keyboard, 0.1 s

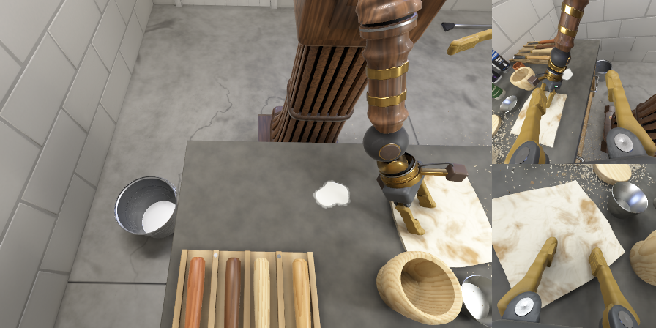R 376 526 156, 59 68 -44, -60 1 -80, 56. L 413 316 357, -84 43 -33, -38 -3 92, 100. Camera 1378, 1 89 46, 100 -1 0

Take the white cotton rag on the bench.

R> f1
